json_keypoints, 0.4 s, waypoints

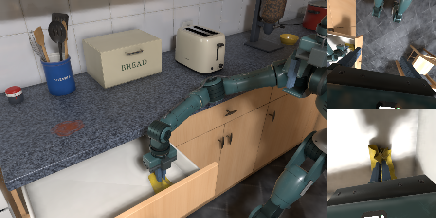R 567 -356 773, -1 0 -100, -100 0 1, 5. L 351 -31 1201, 0 0 -100, 0 100 0, 110. Camera 949 217 1503, -48 -69 -54, -82 57 -1
{"right": {"points": [567.7, -356.3, 893.4, 579.2, -356.1, 773.3, 554.1, -356.1, 773.5]}, "left": {"points": [351.3, -31.0, 1321.1, 351.2, 33.8, 1201.0, 351.5, -96.2, 1201.2]}}

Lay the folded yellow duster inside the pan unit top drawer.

{"right": {"points": [570.4, -355.5, 888.0, 582.2, -355.9, 768.0, 558.2, -355.9, 768.0]}, "left": {"points": [351.3, -31.1, 1321.3, 351.3, 33.8, 1201.3, 351.5, -96.2, 1201.4]}}
